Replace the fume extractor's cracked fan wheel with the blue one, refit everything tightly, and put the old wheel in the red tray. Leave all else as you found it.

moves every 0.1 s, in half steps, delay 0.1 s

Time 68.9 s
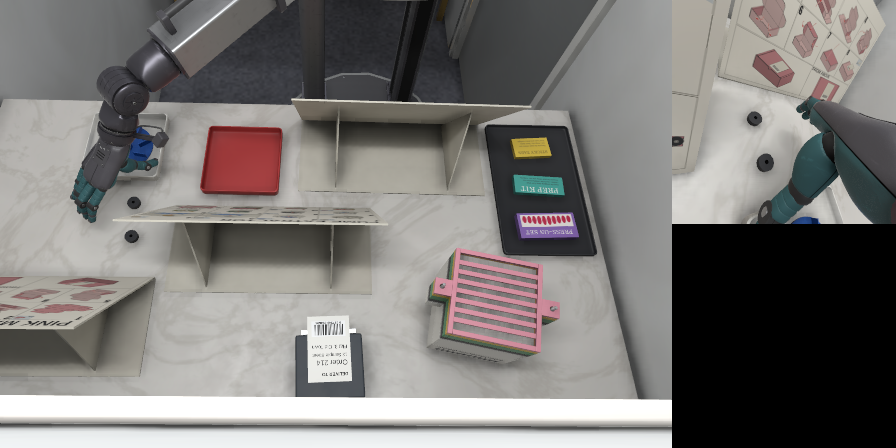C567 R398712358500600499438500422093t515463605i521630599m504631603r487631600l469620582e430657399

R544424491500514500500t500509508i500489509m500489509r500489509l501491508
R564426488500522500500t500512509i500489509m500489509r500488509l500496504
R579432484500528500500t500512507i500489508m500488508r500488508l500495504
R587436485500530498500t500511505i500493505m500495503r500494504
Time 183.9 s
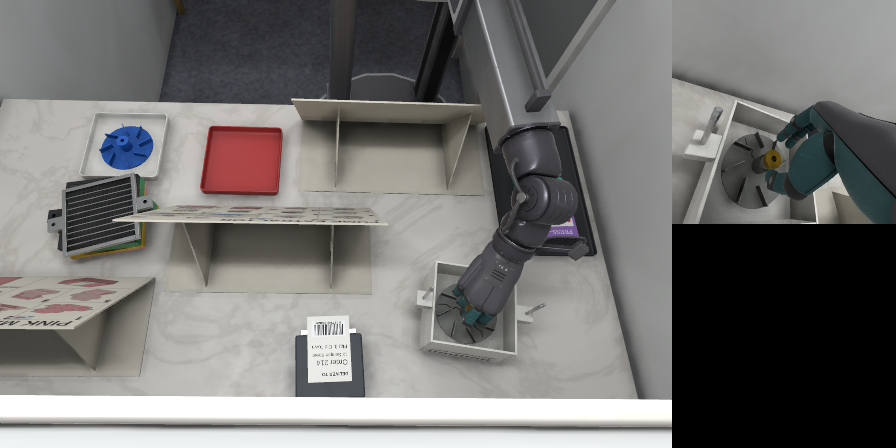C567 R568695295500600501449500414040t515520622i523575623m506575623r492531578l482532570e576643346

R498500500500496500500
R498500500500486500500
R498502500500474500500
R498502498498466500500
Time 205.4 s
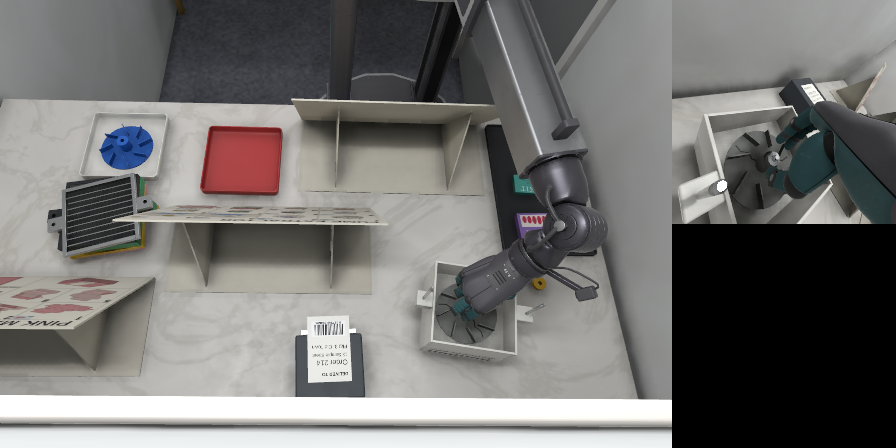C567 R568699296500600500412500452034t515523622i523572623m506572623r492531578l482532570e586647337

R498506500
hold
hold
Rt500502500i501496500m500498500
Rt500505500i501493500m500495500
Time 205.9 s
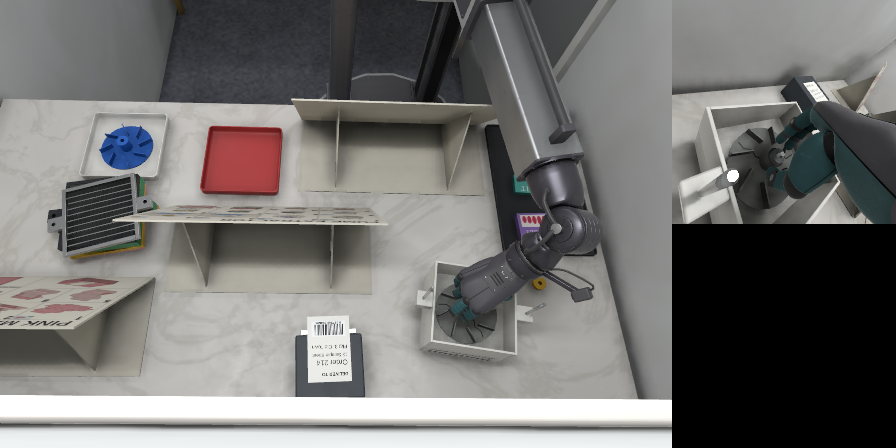C567 R568702296499600499412499452034t515523622i523572623m506572623r492531578l482532570e587649337

Rt500508500i500493500m500491500
Rt500511500i500493499m500490500
Rt500504500i500493499m500495500
Rt500504500i500495499m500496500
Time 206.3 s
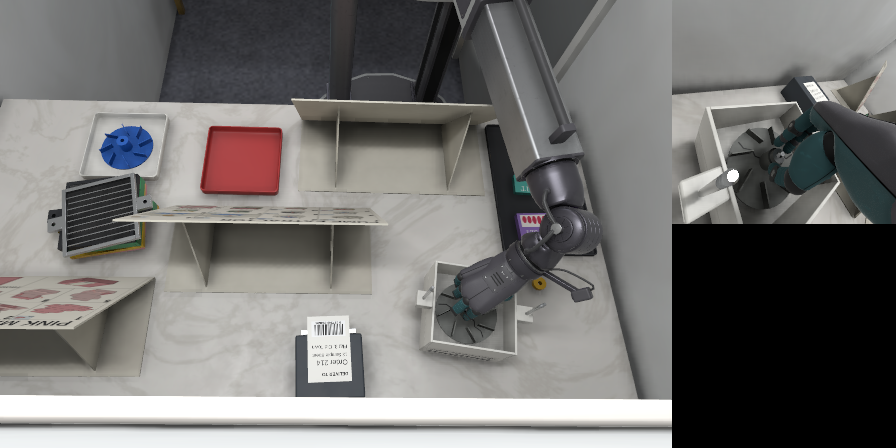C567 R568702296499600499412499452019t515530622i524564623m506564623r492531578l482532570e587649337

Rt500502499i499500500m500498499r500500499
Rt501508497i499499500m500496498r500499497l501500498
Rt501513495i499496499m499494497r500499496l501499496
Rt501513495r500499496l502499496
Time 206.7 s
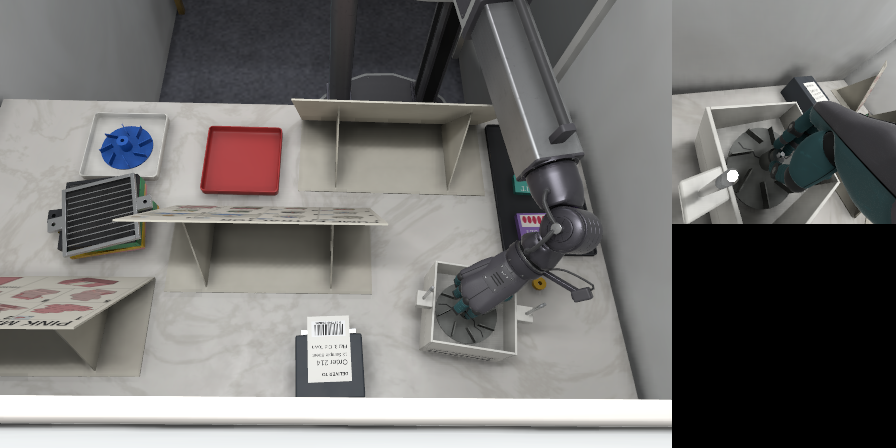C567 R568702296499600499412499452014t515532622i523562623m507561623r492531578l482532570e587649337

Rt501513496i499493499m499493498r500499496l501499496
R498488500t501512496r500499496l501499496
R498478500r500499496l501499496
R498472500r500499496l501500496
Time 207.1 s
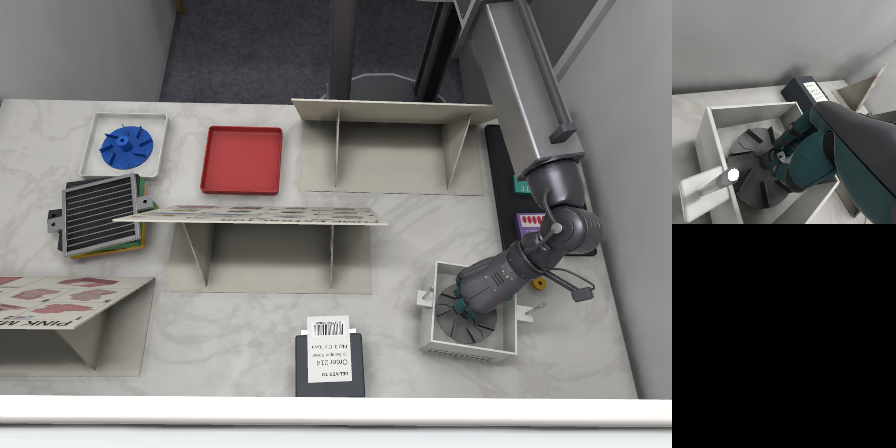C567 R569701296499600499412499452011t515534621i524561623m505560623r492530574l483531564e587649337

R498474500r500499496l501500496
R498484500
Rr500499496l500500497
hold
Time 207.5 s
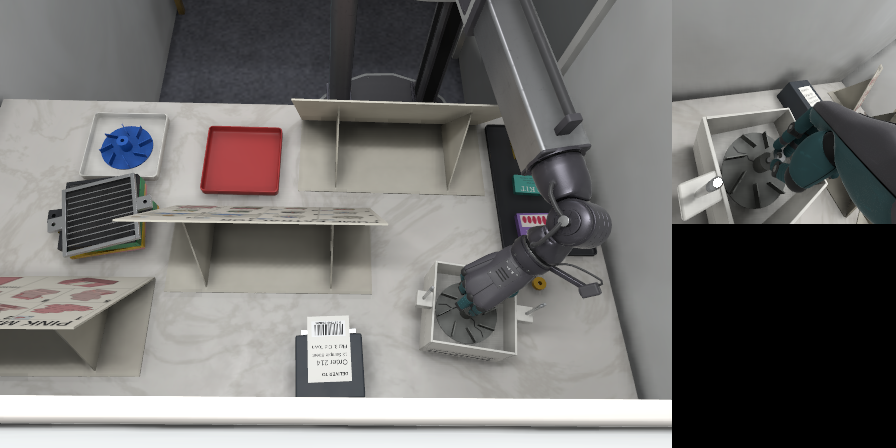C567 R568696296499600499412499452011t515534621i524560622m505560623r492529569l484530559e587644337

Rr500500496
R504498500
R530490513500496498500
R557482528500490498500t501511496r500500497
R579478539500486500500
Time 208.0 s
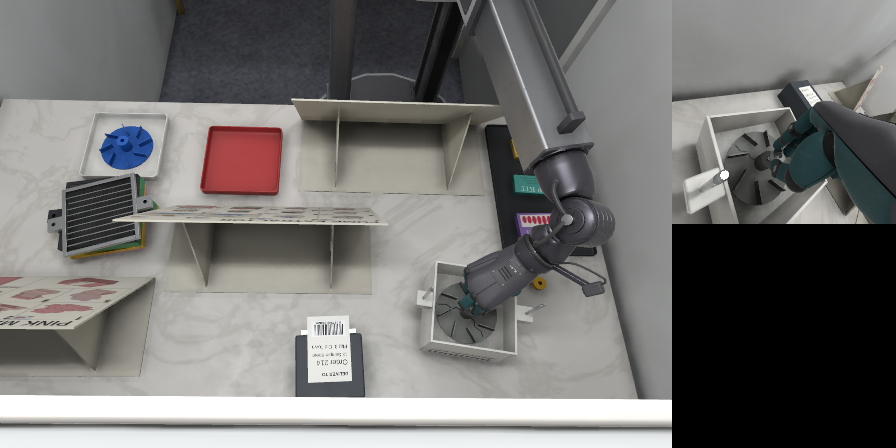C567 R571695297500600499413500451011t515534621i524560622m505560623r492528566l483531557e589643339

R591480541500486500500
R597490541500486500500
R595506539502488500500
R591528535502488500500
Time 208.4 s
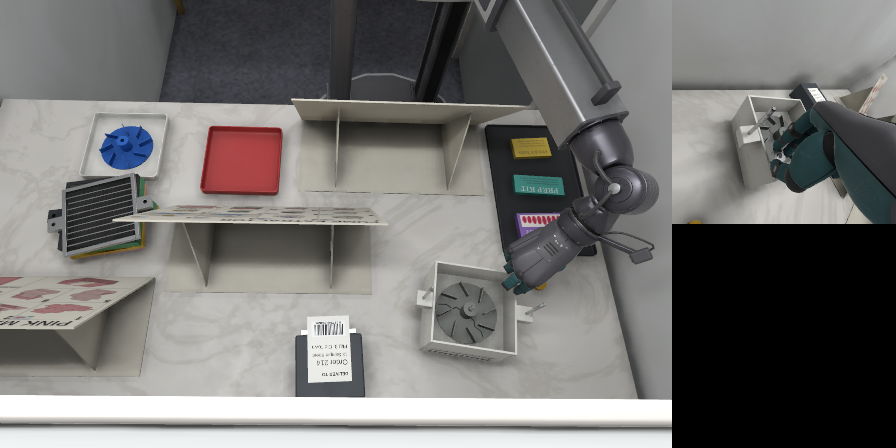C567 R590692306500600499418499442011t515534621i523560622m505560623r492528565l483531557e603640349

R583548529500490498500
R565568520500492498500
R544582511
R524580505
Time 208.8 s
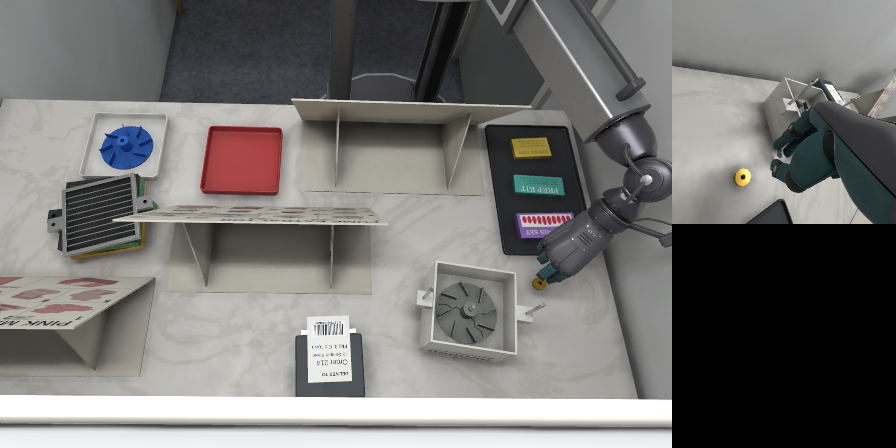C567 R608701312499600499423499437011t514534621i523560622m505560623r492528565l483531557e617649356

R508564502500498498500
R500534500
R498510500
hold
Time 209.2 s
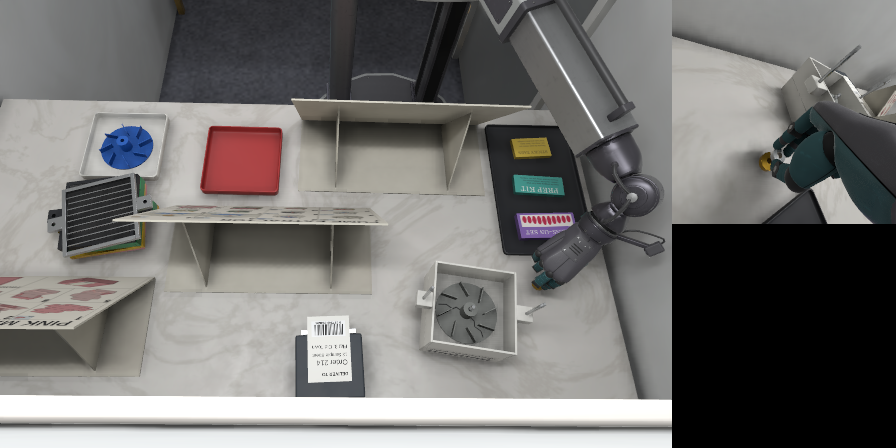C567 R612715313500600499423499436011t514534621i523560622m505560623r492528565l483531557e620660357

hold
hold
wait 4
R498510500
R498520500
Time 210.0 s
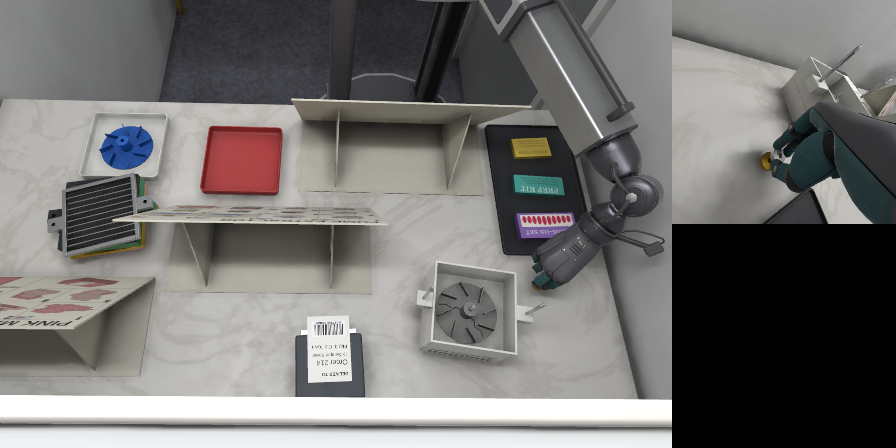C567 R612715313500600499423500436011t514534621i523560622m505560623r492528565l483531557e620660357

R498520500
R498514500
hold
R498502500
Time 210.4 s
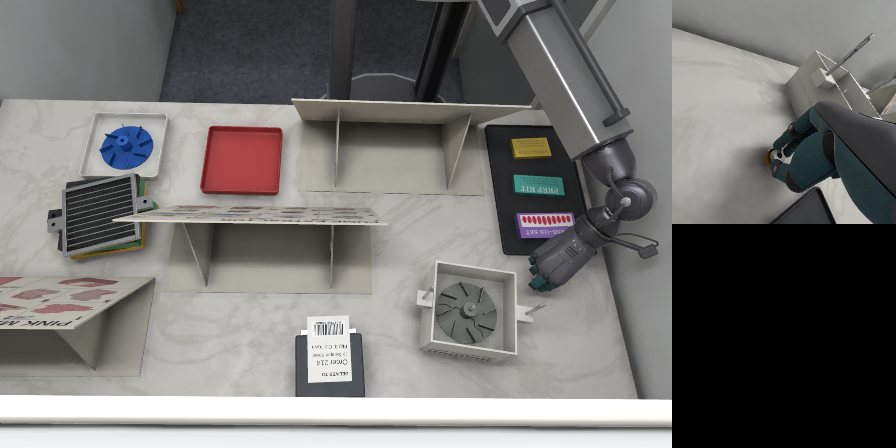C567 R612719313500600499423500436011t514534621i523560622m505560623r492528565l483531557e620664357

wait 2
Rt501508498i499495499m500495498
R498502498t500503499i500498499m500498499r500500499l500501500
R498500498t500499500i500501500m500501500r500500501l500500501
Rr499500500l500500501
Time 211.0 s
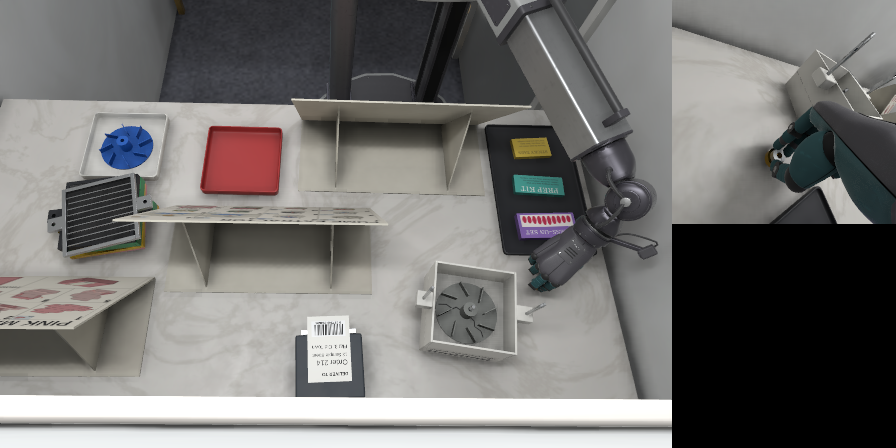C567 R612719313500600499424500436012t514533622i524560622m505560623r492528565l483531556e620664357

R498498500i500502500m500501500r500500499l500499500
Rt500500499m500501500r500500499
R498498500t500497500i500503500m500503500
R498492500t501493500i500508500m500509500r500500503l500500503
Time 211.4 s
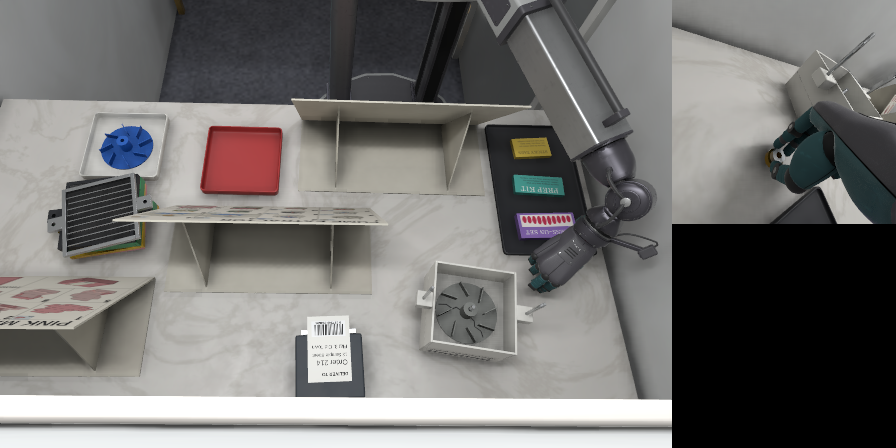C567 R612719313500600499423500436015t514532622i524562623m505562623r492528565l483530556e620664357

R498468500t501491500i500510500m500510500r500500505l500501509
R494440498i500507500m501508500r499502508l500501508
R486420494500502500500t500497500
R474414489502504500500r500501504l500502507
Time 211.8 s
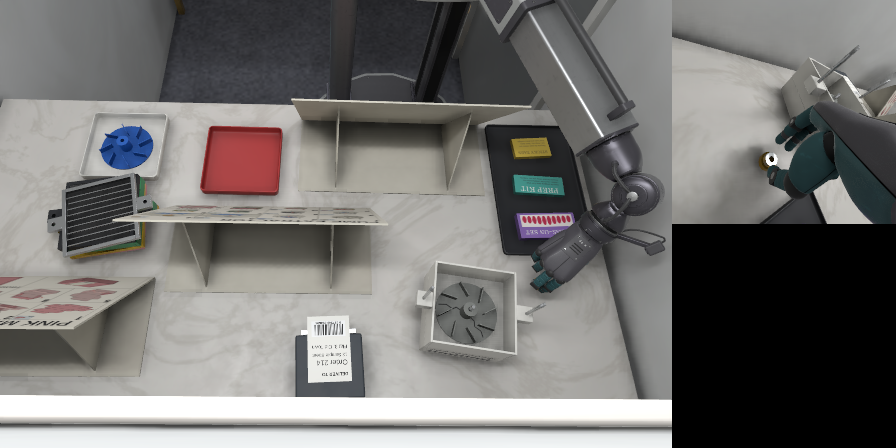C567 R611712313500600499424500436032t515524621i524571623m506571623r492528570l483531563e620658357

R455420483502506498500r500501503
R435434474502508496500r500501503l500501506
R421456468504510496500r500501502l500501502
R411478463504512496500r500501501l500500502
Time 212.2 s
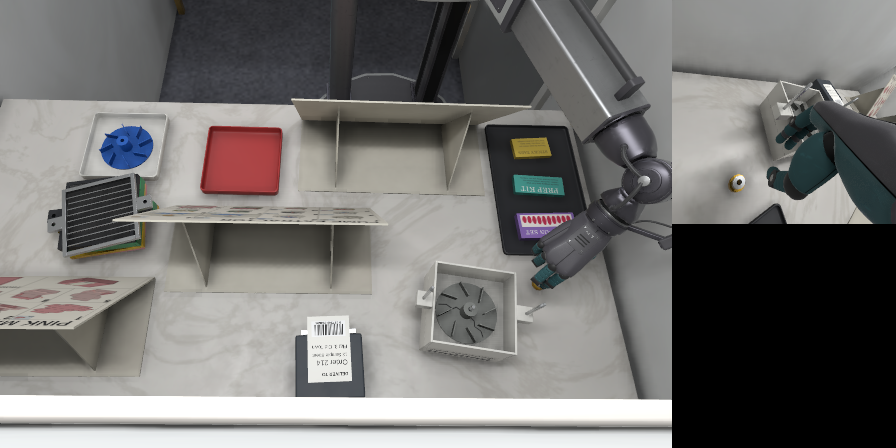C567 R603695310502600500421502439034t515523622i524572623m506572623r492530576l482532568e612643353

R407494461504512494500
R407504461504512496500
R409508463504512496500
R415510465502512496500
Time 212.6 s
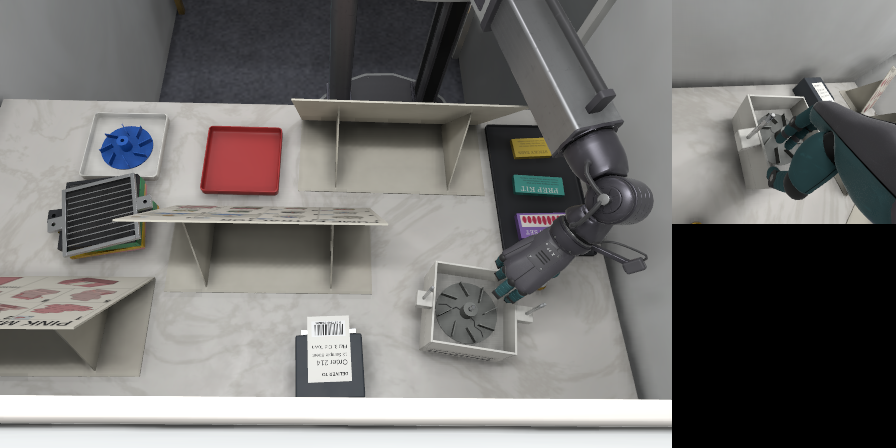C567 R583693302506600504416507446034t515523622i524572623m506572623r492531578l482532570e596640342

R431520474502508496500
R455528483502506498500
R478520491
hold
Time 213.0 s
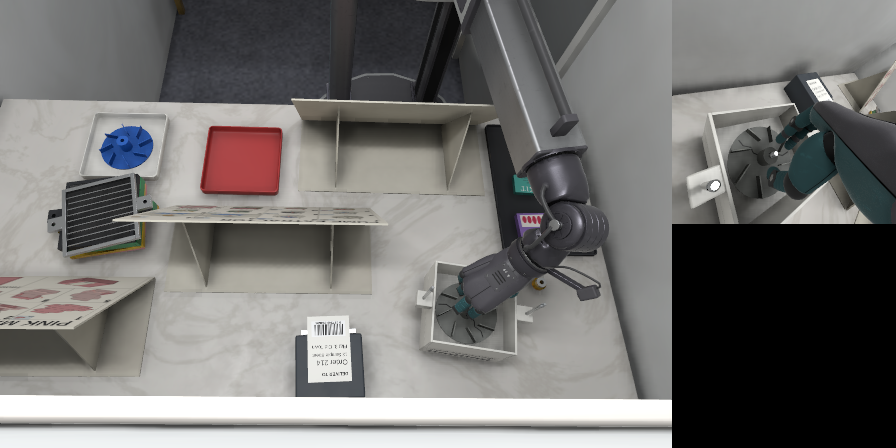C567 R569697296509599506413510452034t515523622i524572623m506572623r492531578l482532570e583643335

R498500500
hold
R498504500
R498518500
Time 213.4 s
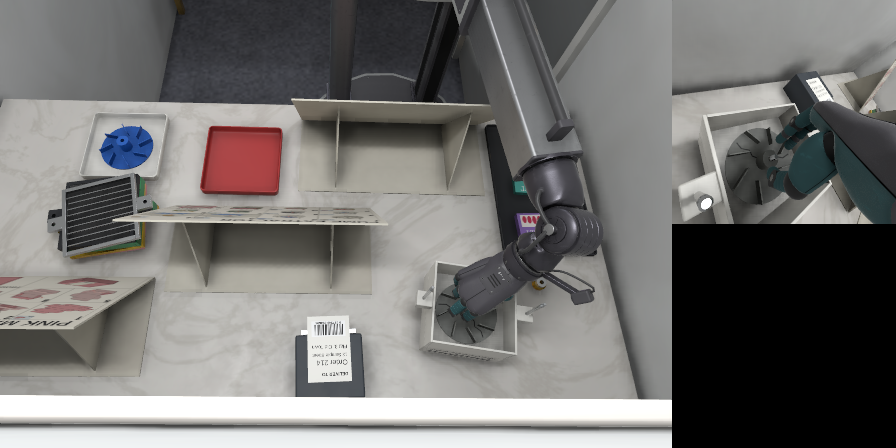C567 R568698296508600505412510453034t515523622i524572623m506572623r492531578l482532570e582644334

R498530500498500500500
R498534500
R500528500
R500514500
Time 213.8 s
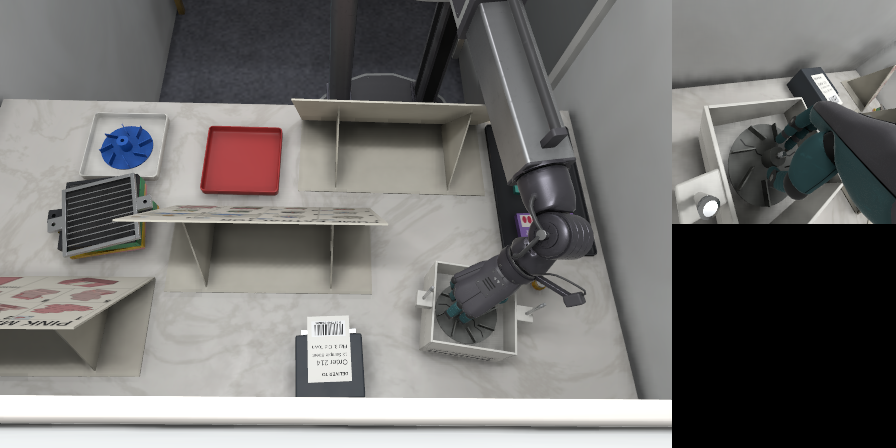C567 R568704296508600504412509453034t515523622i524572623m506572623r492531578l482532570e582648335

R498504500
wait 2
Rt500501500i500499500m500498500
Rt500504500i500496500m500495500
Rm500495500
Rt500504500i500496500m500495500
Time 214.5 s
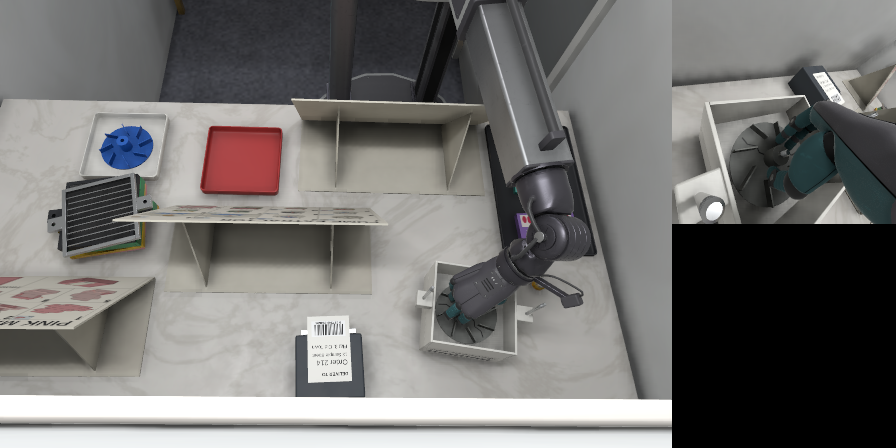C567 R568705296508600504412509453031t515524622i524571623m506571623r492531578l482532570e582650335

Rt500503500i500496500m500495500
Rt500503500i500496500m500495500
Rt500501500i500495500m500495500
Rt500498501i500495500m500499500
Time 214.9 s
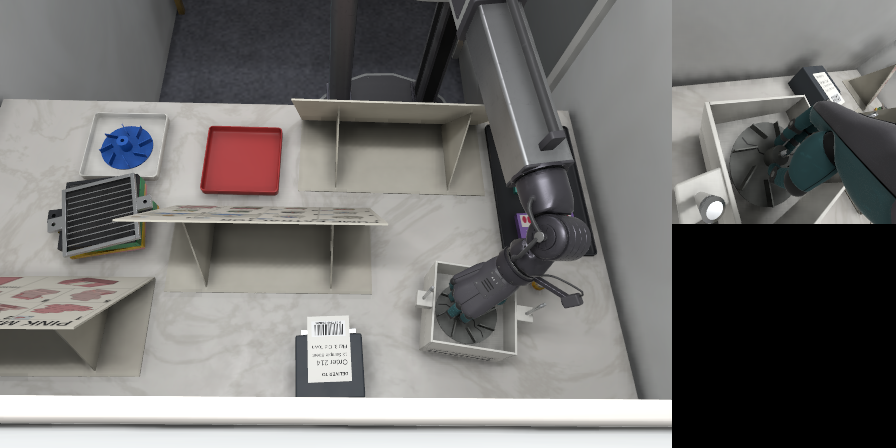C567 R568705296508600504412509453022t515528622i524565623m506565623r492531578l482532570e582650335

Rt500501500i500498500m500498499
Rt501510497i499497499m500495498r500499498l500500499
Rt502519494i499494499m499491497r500499496l501499497
Rl502499496
